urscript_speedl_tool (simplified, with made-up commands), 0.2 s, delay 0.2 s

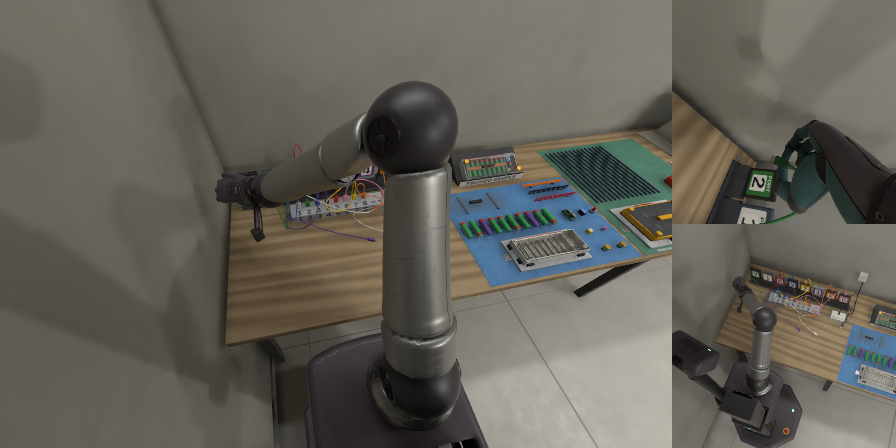R -273 555 527, -11 74 66, -99 -13 -2, 2, tips 19 34 106, 19 57 108, 7 46 62, -10 43 55, -22 42 51. Base. Camera 760, 0 79 61, 100 0 0

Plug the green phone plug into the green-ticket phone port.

speedl(in_tool([-0.099, 0.016, 0.136, -0.11, -0.56, -0.34]), a=5)
rq_move(255)
set_thumb([-0.002, 0.000, -0.005])
set_index([-0.005, -0.001, -0.001])
set_middle([0.000, 0.000, 0.000])
set_ring([0.000, 0.000, 0.000])
set_little([0.000, 0.000, 0.000])
set_base([0.000, 0.000, 0.00])
